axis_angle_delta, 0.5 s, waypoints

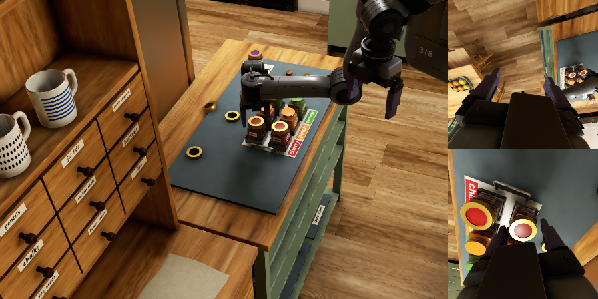R 183 -607 100, 0 0 -100, 83 -56 0, 70. L 316 -54 553, 0 0 -100, 0 -100 0, 94. Base. Camera 1156 522 1333, -44 -60 -67, -76 65 -8

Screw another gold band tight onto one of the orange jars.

right position: -0.4 -2.7 2.9; rotation: 0.00 0.00 1.00 48.4
left position: 0.0 0.0 0.0
base: 0.0 0.0 0.0
